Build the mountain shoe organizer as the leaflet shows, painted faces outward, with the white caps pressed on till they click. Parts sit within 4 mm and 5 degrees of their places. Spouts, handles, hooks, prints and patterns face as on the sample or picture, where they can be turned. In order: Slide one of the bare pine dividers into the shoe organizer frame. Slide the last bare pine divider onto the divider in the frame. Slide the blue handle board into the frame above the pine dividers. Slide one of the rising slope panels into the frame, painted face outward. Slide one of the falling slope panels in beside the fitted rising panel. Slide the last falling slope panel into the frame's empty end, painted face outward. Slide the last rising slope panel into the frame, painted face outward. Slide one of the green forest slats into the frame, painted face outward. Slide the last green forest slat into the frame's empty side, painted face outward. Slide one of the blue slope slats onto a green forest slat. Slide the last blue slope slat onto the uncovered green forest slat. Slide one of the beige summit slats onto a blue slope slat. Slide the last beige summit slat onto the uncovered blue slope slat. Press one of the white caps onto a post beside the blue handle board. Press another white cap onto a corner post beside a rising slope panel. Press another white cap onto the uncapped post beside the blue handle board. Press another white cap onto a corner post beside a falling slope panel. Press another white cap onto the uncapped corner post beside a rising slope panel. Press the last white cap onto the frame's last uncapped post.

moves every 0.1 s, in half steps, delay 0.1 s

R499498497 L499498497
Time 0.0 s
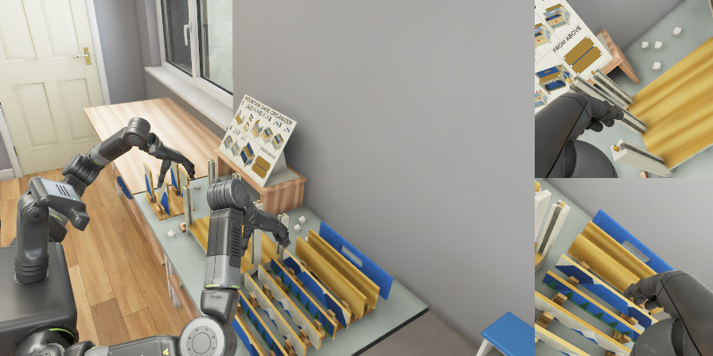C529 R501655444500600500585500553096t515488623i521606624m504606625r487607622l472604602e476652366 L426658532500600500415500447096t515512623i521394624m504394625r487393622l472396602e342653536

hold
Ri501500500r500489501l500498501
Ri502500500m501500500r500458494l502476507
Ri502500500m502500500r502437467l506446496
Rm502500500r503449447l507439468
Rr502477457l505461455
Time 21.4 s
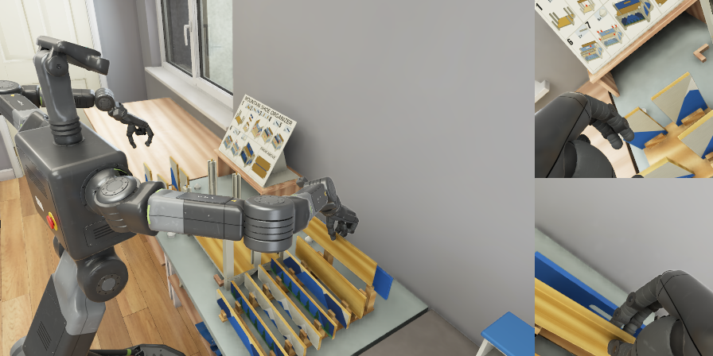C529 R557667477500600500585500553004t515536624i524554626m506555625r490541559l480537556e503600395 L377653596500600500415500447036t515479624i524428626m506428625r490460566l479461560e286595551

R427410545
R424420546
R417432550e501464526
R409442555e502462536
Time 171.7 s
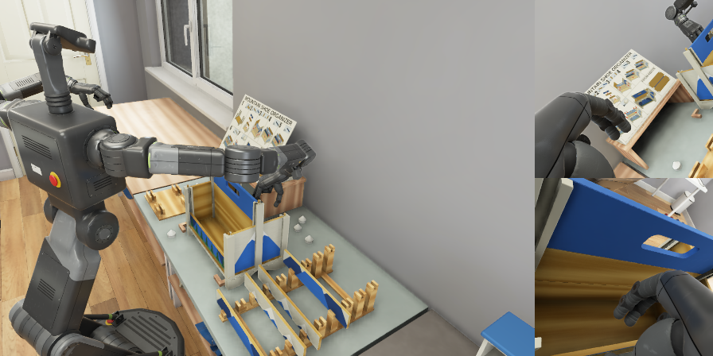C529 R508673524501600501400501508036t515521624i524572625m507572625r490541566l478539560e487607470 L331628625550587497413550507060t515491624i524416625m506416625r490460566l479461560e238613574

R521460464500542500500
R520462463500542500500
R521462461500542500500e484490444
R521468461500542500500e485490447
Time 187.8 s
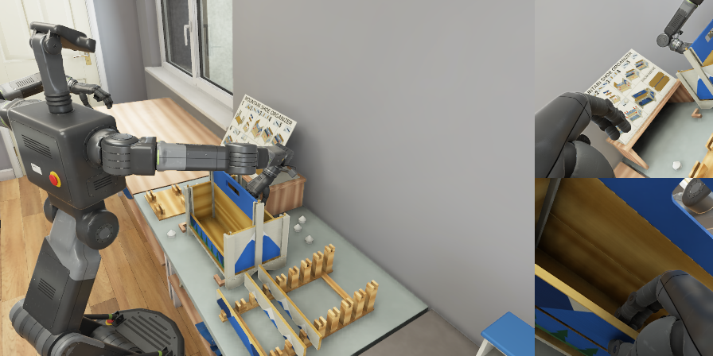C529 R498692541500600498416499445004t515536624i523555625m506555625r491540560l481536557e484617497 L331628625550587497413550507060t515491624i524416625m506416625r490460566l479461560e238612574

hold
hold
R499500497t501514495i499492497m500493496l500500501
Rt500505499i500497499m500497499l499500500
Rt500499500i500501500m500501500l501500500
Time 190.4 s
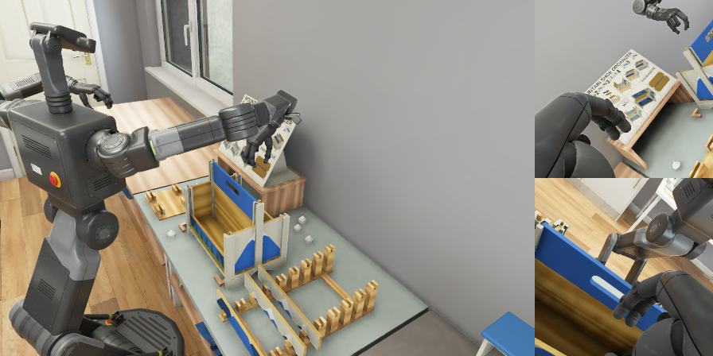C529 R498642542500600498416499445036t515521624i524572625m506572625r490540566l479539560e483587493 L331628625549587497413550507060t515491624i524416625m506416625r490460566l479461560e238613574

B494489487
B487477474
B480465460
B475456449
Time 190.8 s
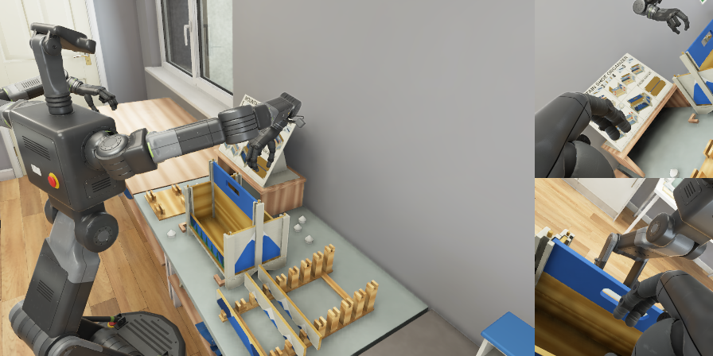C529 R502642530501600497414499449036t515521624i524572625m506572625r490540566l479539560e484587484 L339629622550587493414550511060t515491624i524416625m506416625r490460566l479461560e243613573

B471449440
B468445435
B467444433
B467445434
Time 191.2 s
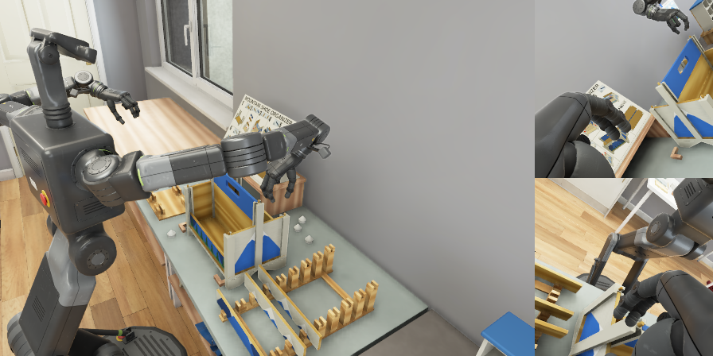C529 R515642481500600498406499465036t515521624i524572625m506572625r490540566l479539560e489587442 L370628599547587486417549526060t515491624i524416625m506416625r490460566l479461560e264613570

B470450440
B474456449
B481466461
B488477473
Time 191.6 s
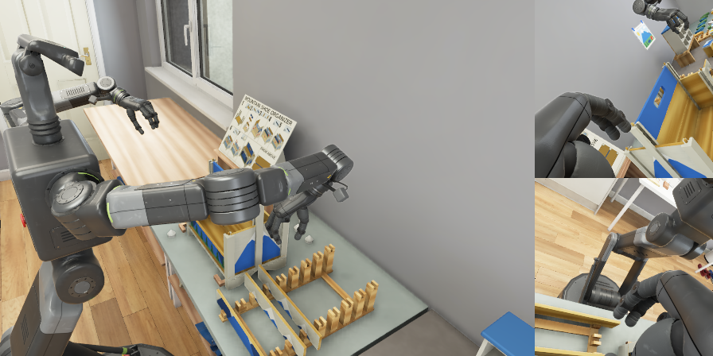C529 R518642434500600499402499481036t515521624i524572625m506572625r490540566l479539560e486587399 L394628574544587479422549539060t515491624i524416625m506416625r490460566l479461560e287613563

B495490487
hold
hold
hold
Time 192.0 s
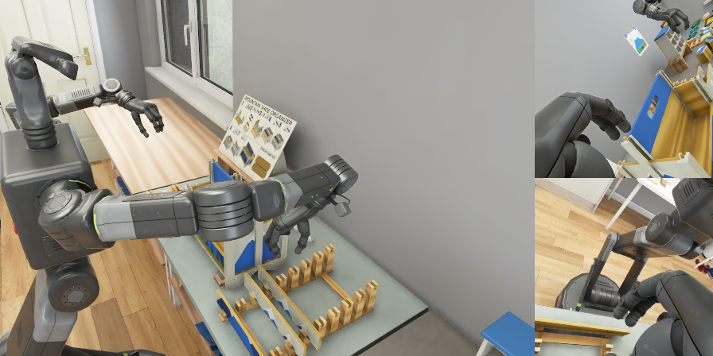C529 R517642425500600499401500484036t515521624i524572625m506572625r490540566l479539560e483587387 L398628570544587477424550541060t515491624i524416625m506416625r490460566l479461560e293613560

hold
hold
hold
hold
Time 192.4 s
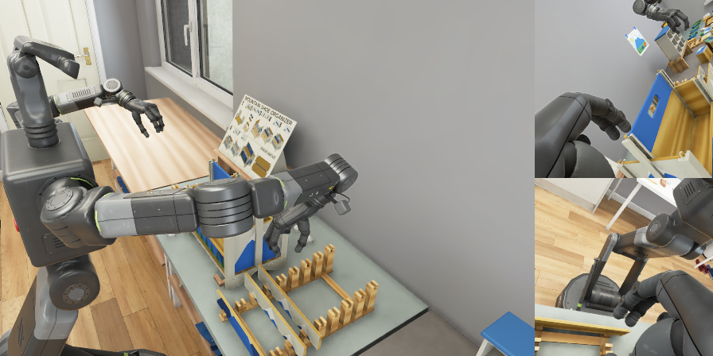C529 R517642425500600498401499484036t515521624i524572625m506572625r490540566l479539560e483587387 L398628570544587477424550541060t515491624i524416625m506416625r490460566l479461560e293613561

hold
hold
R497502501500504500500
R497508498500510500500
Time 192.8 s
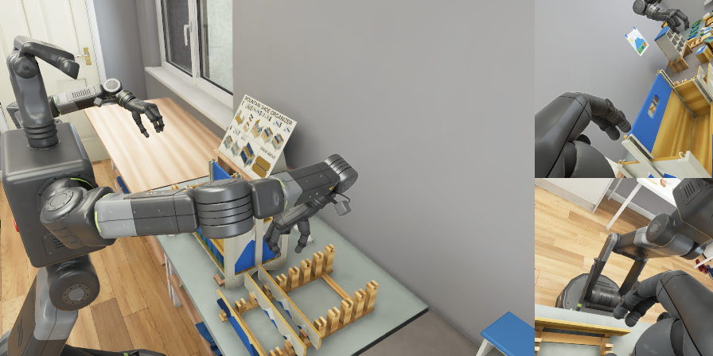C529 R517642426500600498401499484036t515521624i524572625m506572625r490540566l479539560e483587387 L398628570544587477424550541060t515491624i524416625m506416625r490460566l479461560e293613560

R493516496500520500500
R490522497500530500500
R487530499500538500500
R487532499500540500500
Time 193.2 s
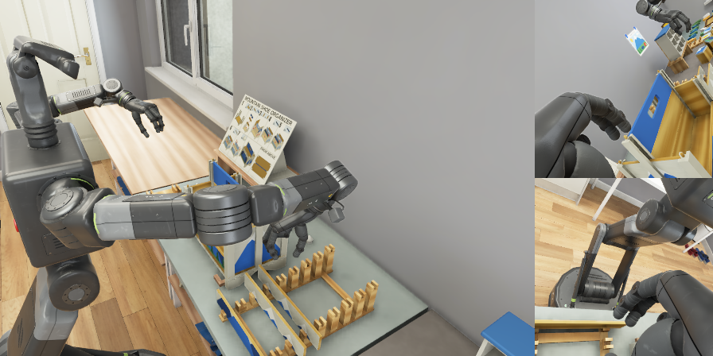C529 R516645425500600498400500499036t515521624i524572625m506572625r490540566l479539560e483588384 L398628570544587477424550541060t515491624i524416625m506416625r490460566l479461560e293613560

R486534501502542501500e489512461
R487532499503542499500e489518456
R485534498502542501500e486526452
R485534498500542500500
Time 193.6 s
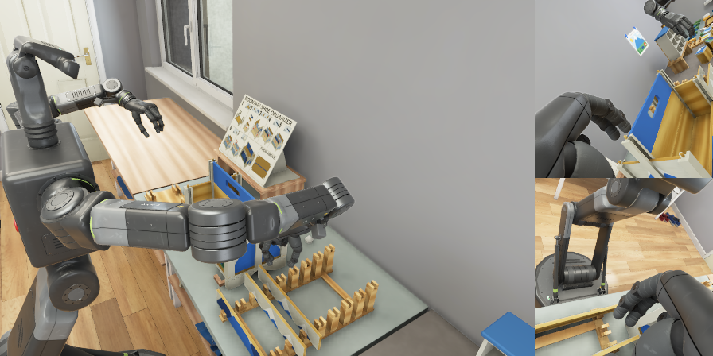C529 R513652426499600499404500527036t515521624i524572625m506572625r490540566l479539560e481591377 L398628570544587477424550541060t515491624i524416625m506416625r490460566l479461560e293613560

R485534498500542500500
R486532501501542498500
R484532500501542498500e479528450
R486532501500542500500e476530451
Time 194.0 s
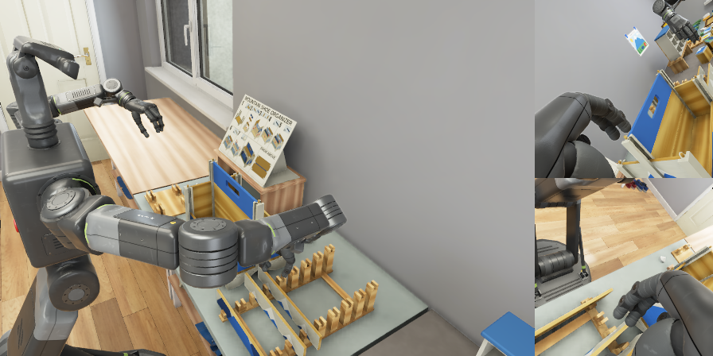C529 R510659426499600499415500553036t515521624i524572625m506572625r490540566l479539560e479596368 L398628570544587477424550541060t515491624i524416625m506416625r490460566l479461560e293613560

R487534499502544501500e477522456
R487534499502542501500
R486534501501542498500
R486532501501542498500
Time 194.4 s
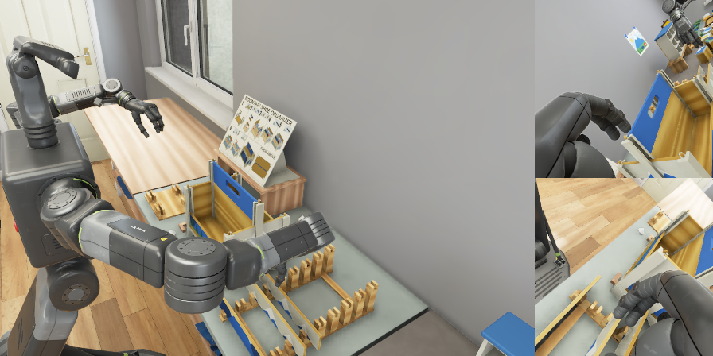C529 R507666426498600499434500575036t515521624i524572625m506572625r490540566l479539560e474600360 L398628570544587477424550541060t515491624i524416625m506416625r490460566l479461560e293613560

R486532501500542500500
R485534498500542500500
R484534500500542500500
R486534501501542498500
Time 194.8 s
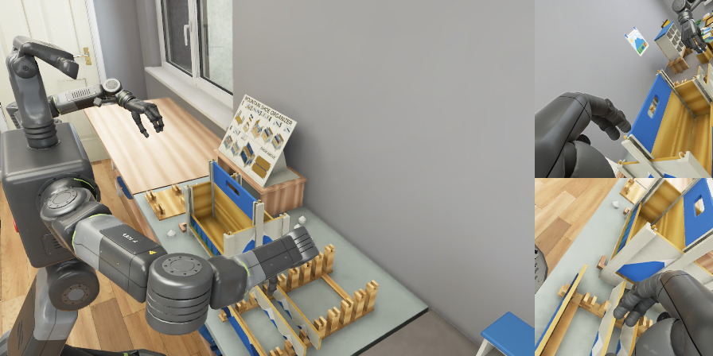C529 R504672426499600499458500591036t515521624i524572625m506572625r490540566l479539560e469603352 L398628570544587477424550541060t515491624i524416625m506416625r490460566l479461560e293613560

R486534501501542498500
R486534501500542500500
R486534501502542501500
R486534501500542500500
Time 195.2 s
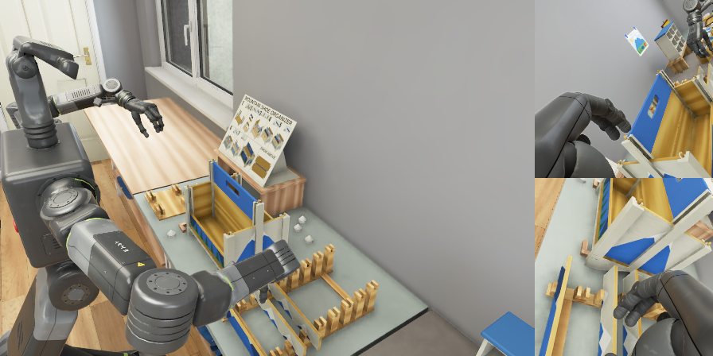C529 R501679426499600500485500599036t515521624i524572625m506572625r490540566l479539560e464606346 L398628570544587477424550541060t515491624i524416625m506416625r490460566l479461560e293613560

R486534501500542500500
R486532501500542500500
R486534501500544500500
R487534499500544500500
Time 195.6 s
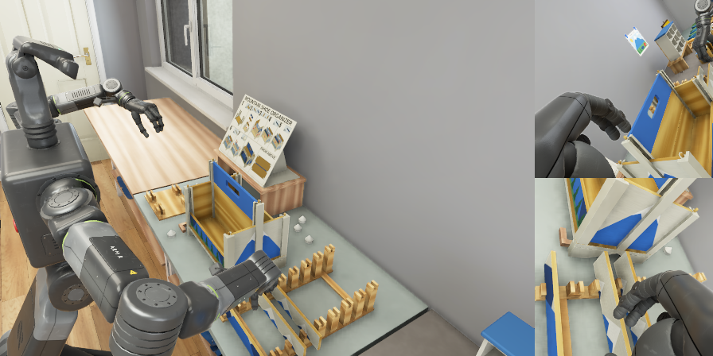C529 R498686426499600500513500599036t515521624i524572625m506572625r490540566l479539560e460608343 L398628570544587477424550541060t515491624i524416625m506416625r490460566l479461560e293613560

R486534501500542500500
R487534502500542500500
R487534502498542499500
R487534502498544499500
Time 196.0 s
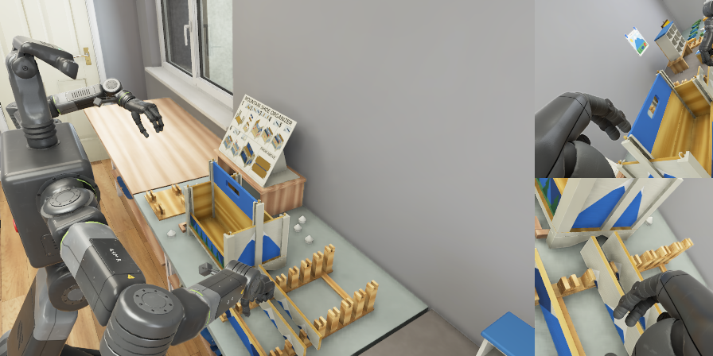C529 R495693426499600500541500591036t515521624i524572625m506572625r490540566l479539560e458609341 L398628570544587477424550541060t515491624i524416625m506416625r490460566l479461560e293613560

R487534502500544500500
R487534502500544500500
R488534500501542498500
R488532500501542498500
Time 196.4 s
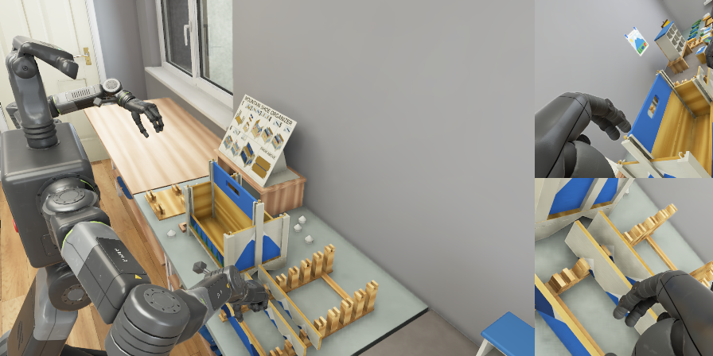C529 R492700426499600500565501576036t515521624i524572625m506572625r490540566l479539560e460610342 L398628570544587477424550541060t515491624i524416625m506416625r490460566l479461560e293613560

R490530501500540500500
R490528501500538500500
R493520503500528500500
R495514501500518500500
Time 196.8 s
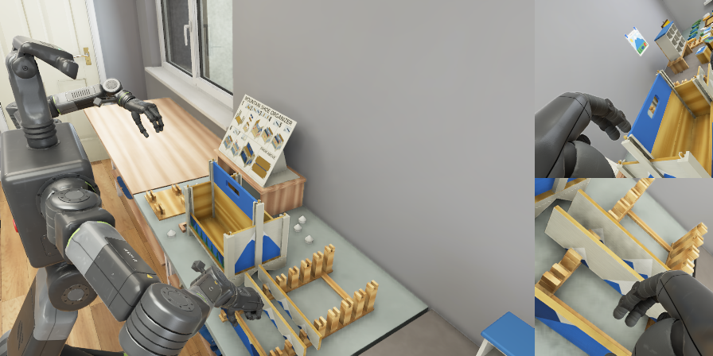C529 R490705426500600500582500557036t515521624i524572625m506572625r490540566l479539560e463613346 L398628570544587477424550541060t515491624i524416625m506416625r490460566l479461560e293613560

hold
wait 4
R503500499
R504502500
hold
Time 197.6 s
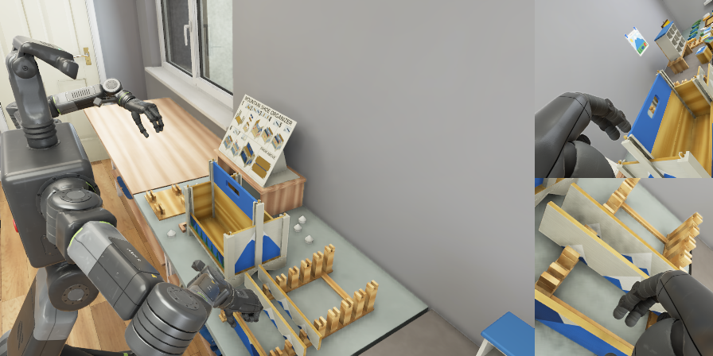C529 R490707427500600500585500553036t515521624i524572625m506572625r490540566l479539560e465615348 L398628570544587477424550541060t515491624i524416625m506416625r490460566l479461560e293613560

hold
hold
R498508499t500503500i500497500m501498500
R498516496501500498500t500505500i500495500m501495500
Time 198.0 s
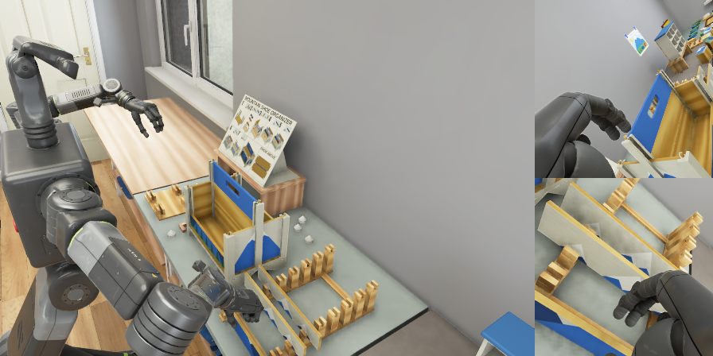C529 R490707427500600500585500553036t515521624i524572625m506572625r490540566l479539560e465615348 L398628570544587477424550541060t515491624i524416625m506416625r490460566l479461560e293613560

R498528496t500505500i500495500
R499532497t500505500i500494500m500495500
R500534500t500504500i500494500m500495500
R500530500t500504500i500494500m500495500
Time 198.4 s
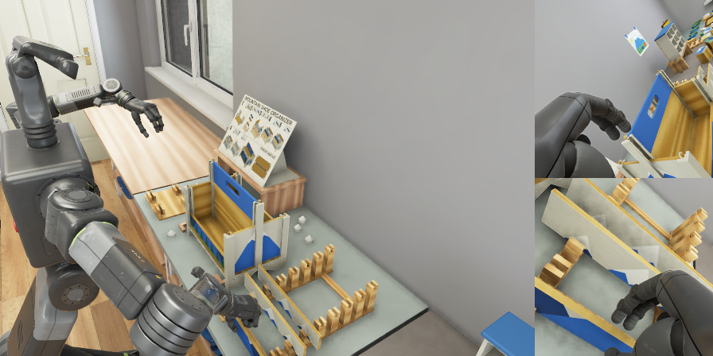C529 R489712426500600500585499553023t515527624i524565626m507566625r490540566l479539560e466617349 L398628570544587477424550541060t515491624i524416625m506416625r490460566l479461560e293613560

R500524500t500504500i500494500m500495500
R501516498t500504500i500494500m500495500
R501508498t500504500m500495500
Rt500504500m500495500
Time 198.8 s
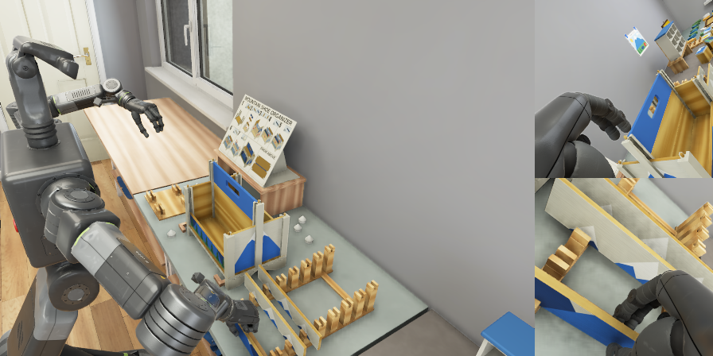C529 R489717426500600500585499553012t515532624i524558626m507560625r490540566l479539560e467619351 L398628570544587477424550541060t515491624i524416625m506416625r490460566l479461560e293613560

R502500501t500505500
R502500501t500506498i499495499m499498499
Rt502517493i498489496m499493496r500500497l500500498
Rt503524489i497486494m499489493l501500497
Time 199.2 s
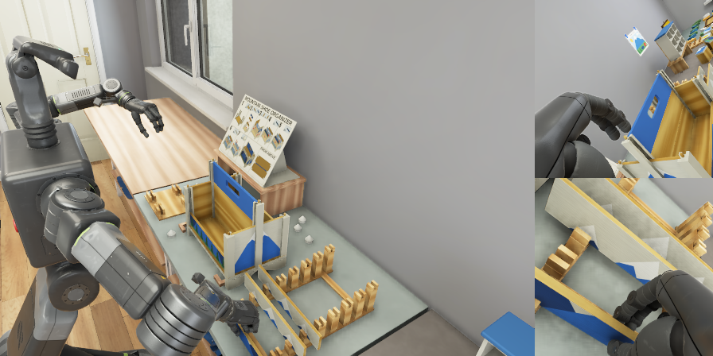C529 R489717426500600500585499553006t515536624i524556626m506557625r490540566l479539560e467619351 L398628570544587477424550541060t515491624i524416625m506416625r490460566l479461560e293613560

Rt502520492i497488495m499491495r500500497
Rt502520492i497487495m499490496r500500497l501501497
Rt502522491i497486494m499489495r500500497
Rt503521491m500490495r500500497l500500498
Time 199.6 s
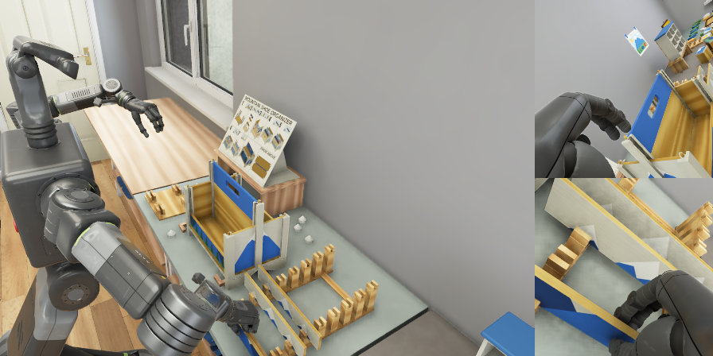C529 R489717426500600500585499553004t515537623i524556626m505556625r490540562l479540556e467619351 L398628570544587477424550541060t515491624i524416625m506416625r490460566l479461560e293613560

Rt502519493i497487495m500491496r500500497l500500498
Rl502497501
hold
hold
hold
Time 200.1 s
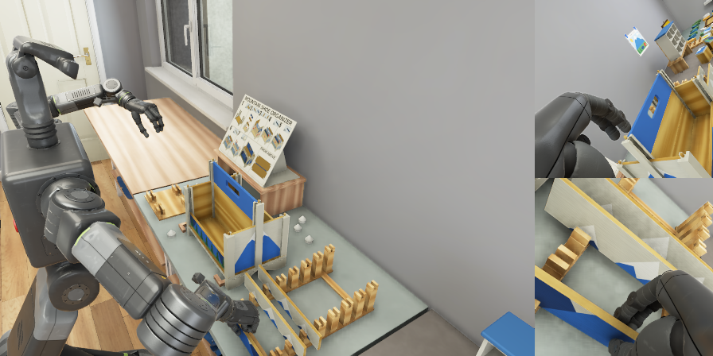C529 R489717426501600500585499553004t515537624i524555626m506556625r490540559l480537556e467619351 L398628570544587477424550541060t515491624i524416625m506416625r490460566l479461560e293613560

hold
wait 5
R500488500
R500472500
R499444502
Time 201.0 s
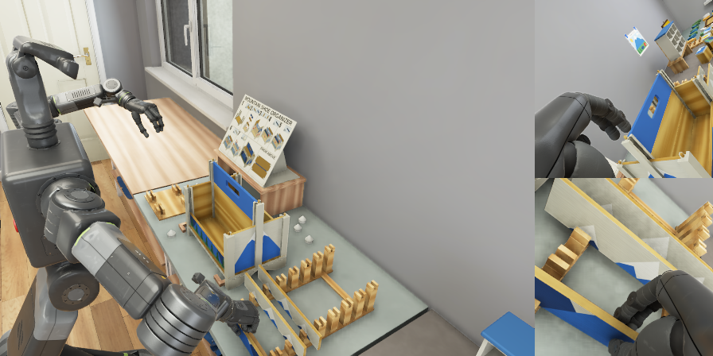C529 R489717426500600500585499553004t515537624i524555626m506556625r490540559l480537556e467619351 L398628570544587477424550541060t515491624i524416625m506416625r490460566l479461560e293613560

R497422510
R491408532
R480406553
R474410568e528484528
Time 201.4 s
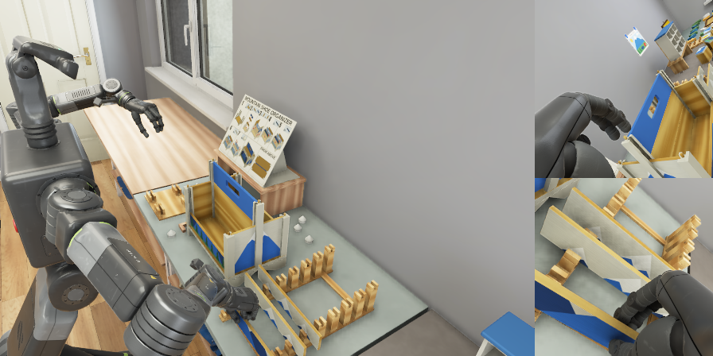C529 R488703428501600501585499553004t514537624i524555626m506556625r490540559l480537556e464615347 L398628569544587477424550541060t515491624i524416625m506416625r490460566l479461560e293613560

R472412574e538484541
R474414575e545480550
R473414572e545480557
R473414572e548472568
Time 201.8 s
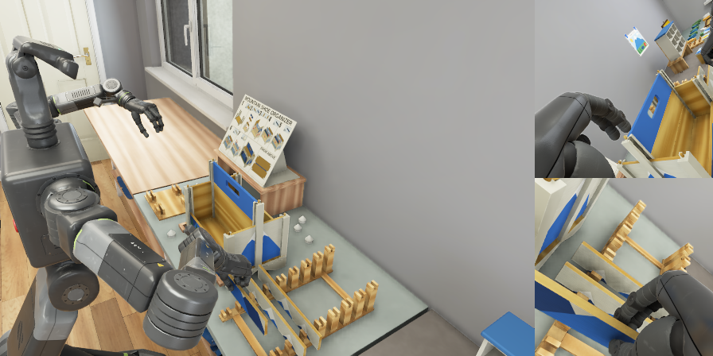C529 R483686442501600500585499553004t514537624i524555626m506556625r490540559l480537556e471612354 L398628570544587477424550541060t515491624i524416625m506416625r490460566l479461560e293613560

R472412574501500498500
R471414576
R470420578
R468434586e541462608
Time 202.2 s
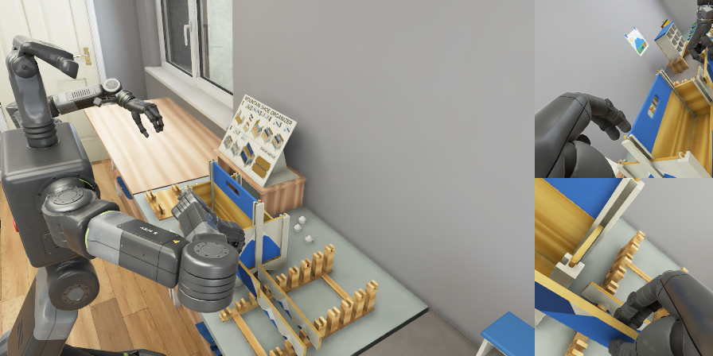C529 R477670456501600501585498553004t514537624i524555626m506556625r490540559l480537556e480606368 L398628570544587477424550541060t515491624i524416625m506416625r490460566l479461560e293612560

R464450595502500501500e535466625
R460464602e528470633
R458472605e517476636
R458480605
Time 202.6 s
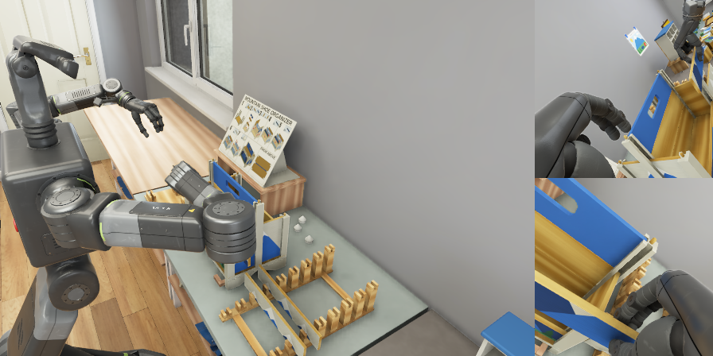C529 R470659474501600501585498553004t514537624i524555626m506556625r490540559l480537556e486599391 L398628570544587477424550541060t515491624i524416625m506416625r490460566l479461560e293612560

R457482607501500498500
R458488605
R458498603e478498624
R462510596503498499500e472502609
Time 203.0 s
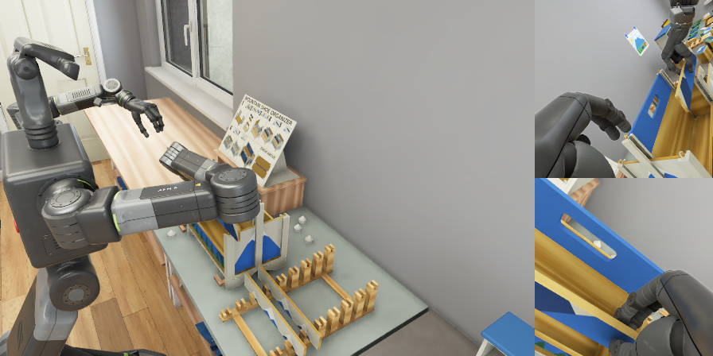C529 R462656495502600501585498553004t514537624i524555626m506556625r490540559l480537556e486597417 L398628570544587477424550541060t515491624i524416625m506416625r490460566l479461560e293613561

R467520583e475514590
R479524555e479520562
R486520531
R496512511
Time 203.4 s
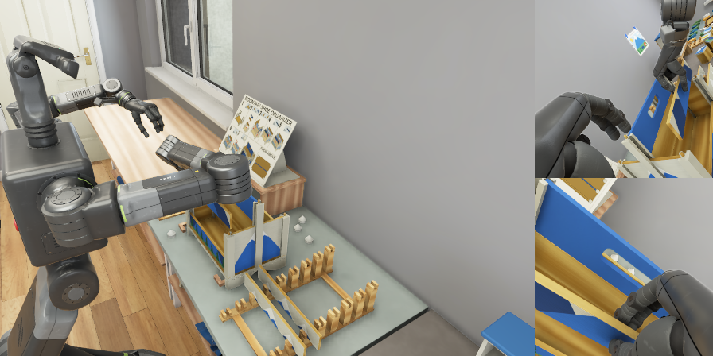C529 R455659512502600502585497553004t514537624i524555626m506556625r490540559l480537556e482599435 L398628570544587477424550541060t515491624i524416625m506416625r490460566l479461560e293612560

hold
hold
hold
hold
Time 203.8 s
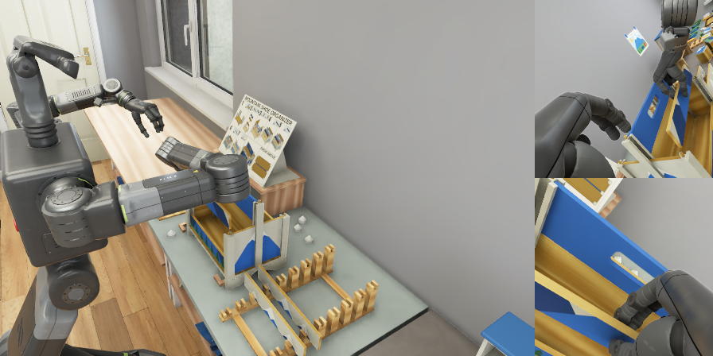C529 R454661514502600502585497553004t514537624i524555626m506556625r490540559l480537556e481600437 L398628570544587477424550541060t515491624i524416625m506416625r490460566l479461560e293613560

hold
hold
R500498496
hold
R500496496
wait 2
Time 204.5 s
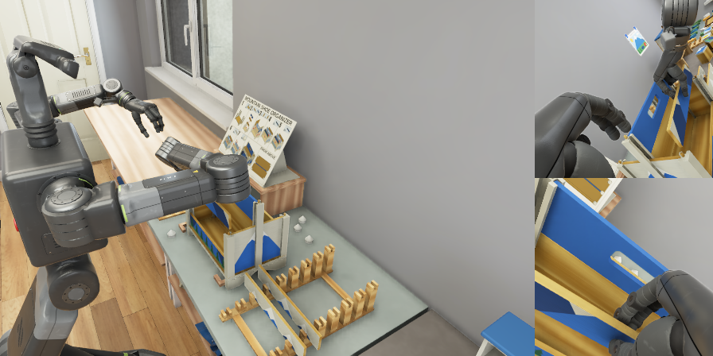C529 R454661513502600502585497553004t514537624i524555626m506556625r490540559l480537556e481600437 L398628570544587477424550541060t515491624i524416625m506416625r490460566l479461560e293613560

hold
R500506500496506502500
R497512501495508504500
R497516501495508504500
R500516500
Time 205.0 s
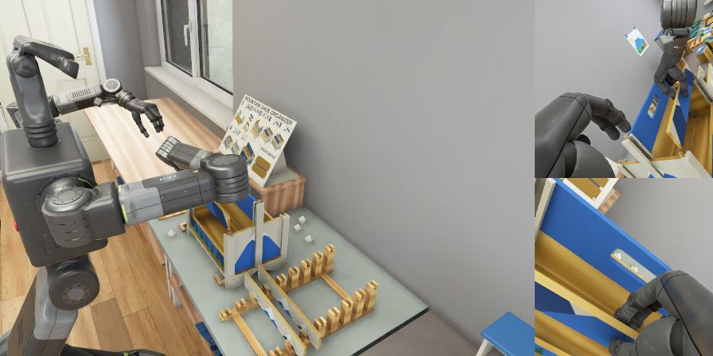C529 R454662514501600500586499551004t514537624i524555626m506556625r490540559l480537556e480601438 L398628570544587477424550541060t515491624i524416625m506416625r490460566l479461560e293613560

R501518498
R501520498
R499524497
R499526497
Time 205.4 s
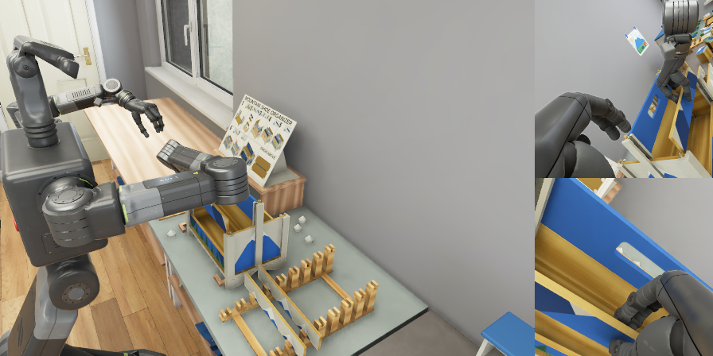C529 R454666514500600499587500550004t514537624i524555626m506556625r490540559l480537556e480604439 L398628570544587477424550541060t515491624i524416625m506416625r490460566l479461560e293613560

R501518498
R501508498
hold
hold
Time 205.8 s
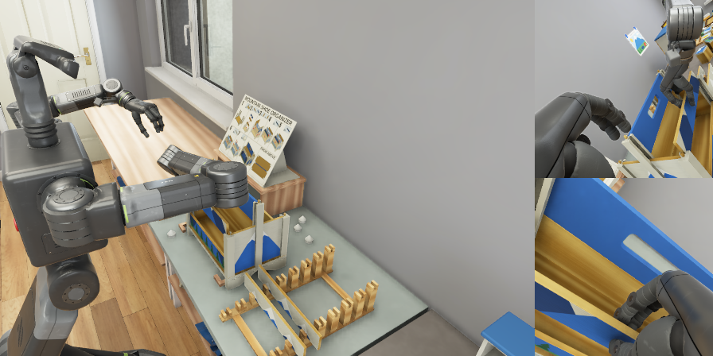C529 R454670514500600499587500550004t514537624i524555626m506556625r490540559l480537556e480606439 L398628570544587477424550541060t515491624i524416625m506416625r490460566l479461560e293613560

hold
R502508497
R502520497
R502542497e496522507
R501556498e494530510
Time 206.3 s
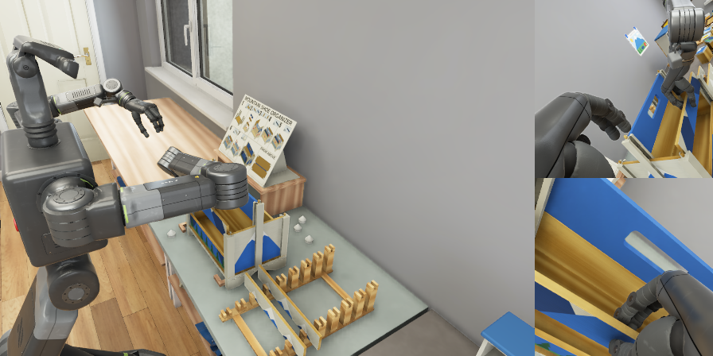C529 R454672514500600499587500550004t514537624i524555626m506556625r490540559l480537556e480607439 L398628570544587477424550541060t515491624i524416625m506416625r490460566l479461560e293613560

R499568497e495534509
R499570497e492542509
R499560497e493536508
R499552497e495530504
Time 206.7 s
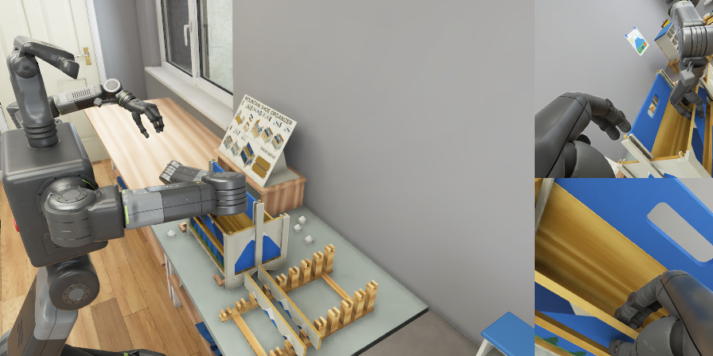C529 R454684514500600499587500550004t514537624i524555626m506556625r490540559l480537556e479614440 L398628570544587477424550541060t515491624i524416625m506416625r490460566l479461560e293613560

R501536498
R501520498
R501508498
hold
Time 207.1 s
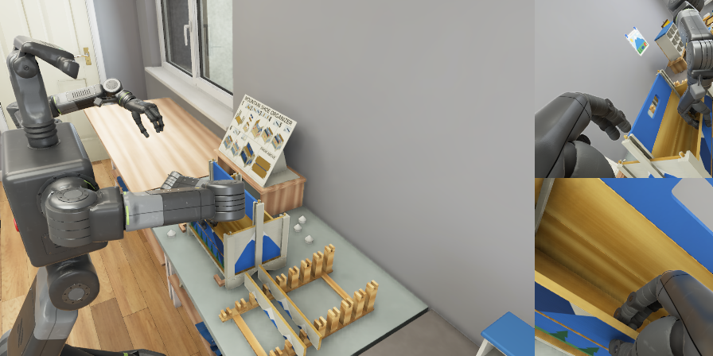C529 R454692514500600499587500550004t514537624i524555626m506556625r490540559l480537556e478618441 L398628570544587477424550541060t515491624i524416625m506416625r490460566l479461560e293613560

hold
R499500497t502515495i498491497m500493497l499500500
Rt501505499i499497499m500498499l499500500
R501500498t500499500i500501500m500501500l501500500
Rt500499500i500501500l501500500
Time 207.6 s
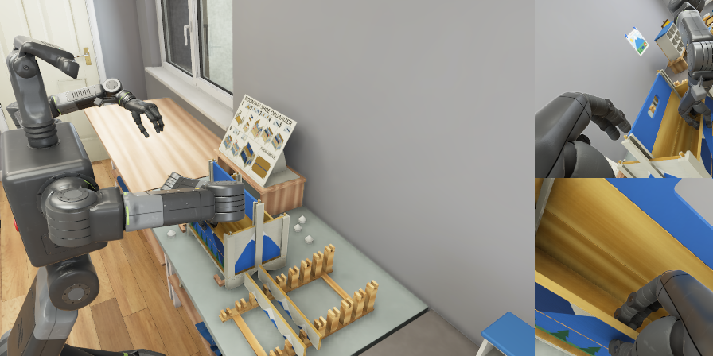C529 R454693514500600500587500550005t514536624i523555626m506556625r490540559l479537556e478619441 L398628570544587477424550541060t515491624i524416625m506416625r490460566l479461560e293613560

Rt500498500i500502500m500502500
R499498497t500498500i500502500m500502500
R499486497t500495500i500507500m500506500r500500501l500500501
R501468498t501490500i500512500m500511500r500500502l500501502
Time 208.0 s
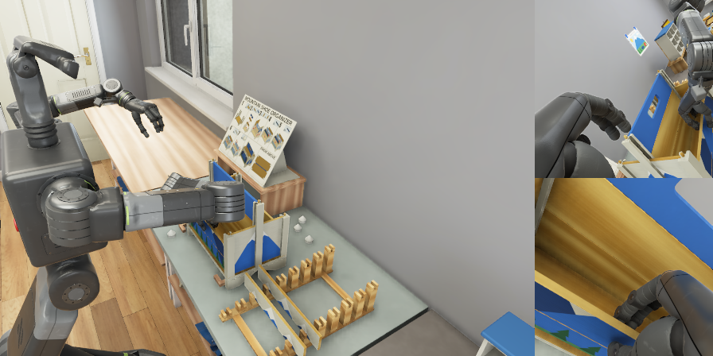C529 R454693514500600499587500550010t514533624i523558626m506559625r490540559l479537556e478619441 L398628570544587477424550541060t515491624i524416625m506416625r490460566l479461560e293613560

R505440496t501489500i500514500m500512500
R510416492m500509500r500501504l500502502e514446485
R526406471r500500504l500502502e523436460
R545410452r500500504l500501502e529438436 Le500498500
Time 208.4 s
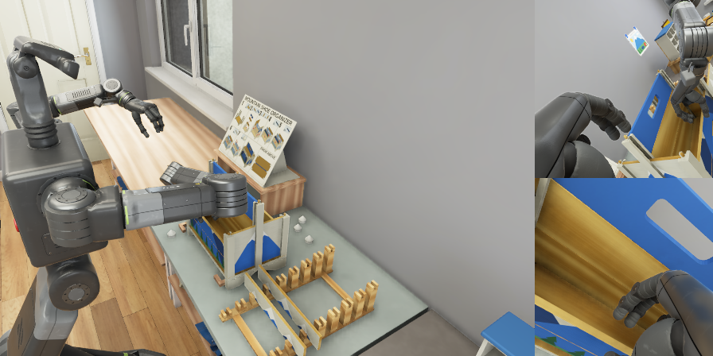C529 R455681513500600500587500550035t515522624i524572626m506571625r490540562l479538558e480613440 L398628570544587477424550541060t515491624i524416625m506416625r490460566l479461560e293613560

R560416438e531446412
R568416433500498500500r500500502e527446404
R569424431e521450398 Le498498499
R568420433
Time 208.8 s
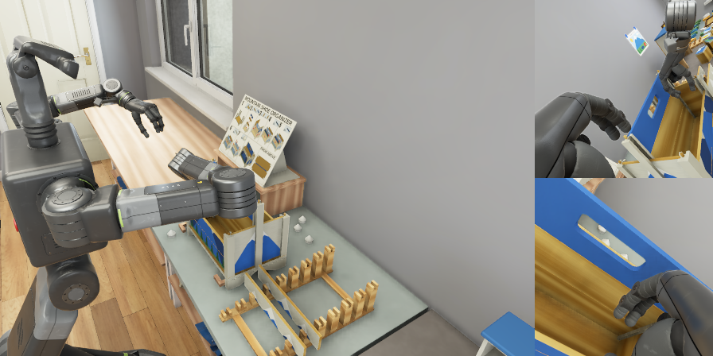C529 R467665501500600500586500550036t515521624i524573626m506572625r490540566l479539559e485602424 L398628570544587477424550541060t515491624i524416625m506416625r490460566l479461560e293612560

R566426432
R567426430
R573442425500498500500
R580464420e489490389
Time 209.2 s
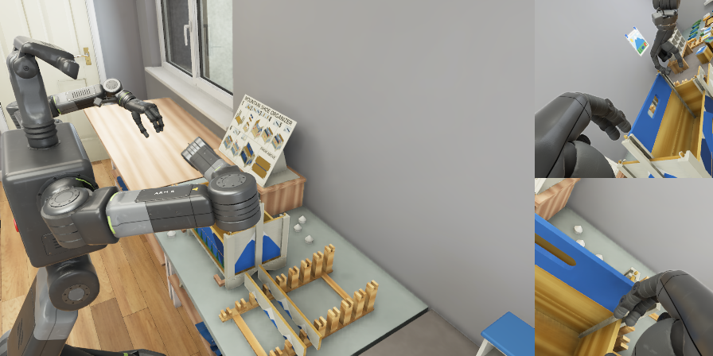C529 R479650489500600500586500551036t515521624i524573626m506572625r490540566l479539559e487595404 L398628570544587477424550541060t515491624i524416625m506416625r490460566l479461560e293612560

R580502420
R574542426
R564572436
R558586441500498500500
